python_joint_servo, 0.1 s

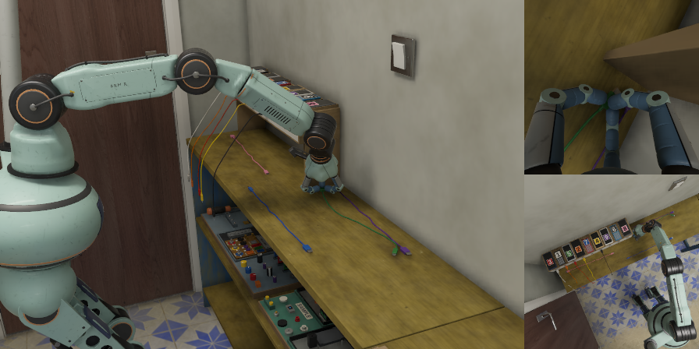R joints 19 70 50 -137 -54 135, 679 -112 777, 28 45 -85, 96 -8 27, 8, tips 0 -16 132, 3 2 130, -13 9 133. Torso joints 277. Base. Camera -121 -1478 1460, 38 85 -37, 90 -43 -5
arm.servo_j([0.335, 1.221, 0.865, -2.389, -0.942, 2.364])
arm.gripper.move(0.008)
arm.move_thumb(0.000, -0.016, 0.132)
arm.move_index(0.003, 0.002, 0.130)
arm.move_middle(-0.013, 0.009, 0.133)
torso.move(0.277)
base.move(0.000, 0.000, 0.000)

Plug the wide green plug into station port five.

arm.servo_j([0.343, 1.128, 1.048, -2.337, -0.874, 2.291])
arm.gripper.move(0.005)
arm.move_thumb(0.000, -0.014, 0.131)
arm.move_index(0.004, 0.002, 0.130)
arm.move_middle(-0.012, 0.005, 0.131)
